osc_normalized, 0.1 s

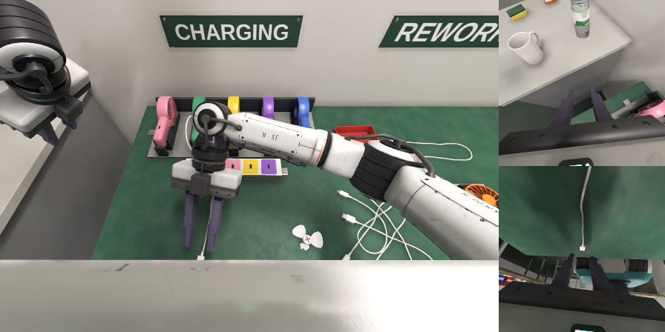R 242 105 61, -69 15 -71, -22 -98 1, 38. L 435 393 195, 20 54 -82, 94 -34 0, 38. Base. Head 0 58. Camera 139 0 532, 53 0 -85, 0 -100 0

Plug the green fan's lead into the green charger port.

[0.000, 0.000, 0.000, 0.000, 0.000, 0.000, 0.41, 0.000, 0.000, 0.000, 0.000, 0.000, 0.000, 0.41, 0.000, 0.000, 0.000, 0.000, 0.000]
